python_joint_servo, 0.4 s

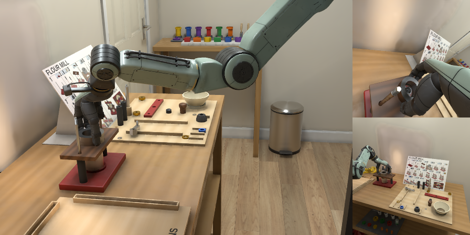R joints -65 40 64 -36 -92 70, 469 574 128, 1 1 -100, 99 -17 1, 74, tips 19 10 148, 32 103 150, 8 103 150, -13 52 68. Torso joints 741. Base. Camera -524 1048 582, 73 -58 -36, -63 -77 -3
arm.servo_j([-1.142, 0.699, 1.121, -0.626, -1.608, 1.221])
arm.gripper.move(0.074)
arm.move_thumb(0.019, 0.010, 0.148)
arm.move_index(0.032, 0.103, 0.150)
arm.move_middle(0.008, 0.103, 0.150)
arm.move_ring(-0.013, 0.052, 0.068)
torso.move(0.741)
base.move(0.000, 0.000, 0.000)

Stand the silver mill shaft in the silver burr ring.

arm.servo_j([-1.142, 0.703, 1.140, -0.627, -1.627, 1.207])
arm.gripper.move(0.091)
arm.move_thumb(0.019, 0.002, 0.148)
arm.move_index(0.031, 0.112, 0.150)
arm.move_middle(0.008, 0.112, 0.150)
arm.move_ring(-0.013, 0.049, 0.078)
